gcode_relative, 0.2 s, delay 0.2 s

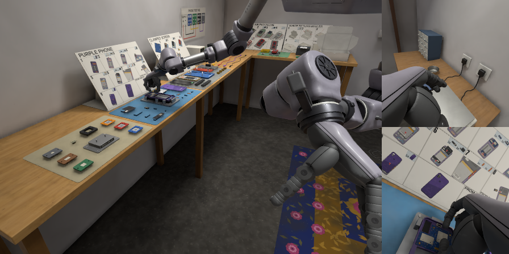R 431 -614 38, 5 2 -100, 56 -83 1, 8, tips 15 30 109, 22 62 110, 5 43 72, -11 40 64, -27 38 58. L 386 429 206, 60 28 -75, 47 -88 5, 96, tips 15 12 123, 26 -105 124, 5 -106 125, -16 -106 122, -40 -102 103. Base. Camera 609 565 457, -28 -83 -48, -95 32 -1

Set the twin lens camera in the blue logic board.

T1 G91 G1 X11.6 Y26.6 Z4.8 A-3.4 B-4.4 C-0.8 S11.5
T1 M100 (thumb) 0.0 -1.6 0.0
T1 M100 (index) 0.0 1.0 0.0
